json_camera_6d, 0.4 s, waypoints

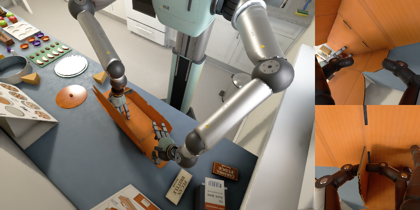R -230 27 934, -24 58 78, 67 68 -30, 0, tips 0 -12 128, 23 81 143, 0 4 130, -23 77 145. L -15 182 773, -48 4 88, -16 98 -13, 48, tips 0 35 130, 23 -100 132, 0 -31 131, -23 -98 133. Base. Camera 1672, 3 -58 -81
{"right": {"position": [-0.230, 0.027, 0.934], "rotation": [0.702, -0.451, 0.550, 0.670, 0.682, -0.295], "gripper": 0.000, "thumb": [0.000, -0.012, 0.128], "index": [0.023, 0.081, 0.143], "middle": [0.000, 0.004, 0.130], "ring": [-0.023, 0.077, 0.145]}, "left": {"position": [-0.015, 0.182, 0.773], "rotation": [0.862, 0.202, 0.464, -0.159, 0.978, -0.131], "gripper": 0.048, "thumb": [0.000, 0.035, 0.130], "index": [0.023, -0.100, 0.132], "middle": [0.000, -0.031, 0.131], "ring": [-0.023, -0.098, 0.133]}, "base": [0.000, 0.000, 0.000]}

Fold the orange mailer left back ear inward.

{"right": {"position": [-0.230, 0.031, 0.943], "rotation": [0.699, -0.448, 0.557, 0.657, 0.710, -0.254], "gripper": 0.000, "thumb": [0.000, 0.007, 0.115], "index": [0.023, 0.078, 0.145], "middle": [0.000, -0.023, 0.106], "ring": [-0.023, 0.078, 0.145]}, "left": {"position": [-0.053, 0.206, 0.779], "rotation": [0.795, 0.312, 0.521, -0.299, 0.948, -0.111], "gripper": 0.046, "thumb": [0.000, 0.033, 0.129], "index": [0.023, -0.102, 0.129], "middle": [0.000, -0.031, 0.131], "ring": [-0.023, -0.102, 0.129]}, "base": [0.000, 0.000, 0.000]}
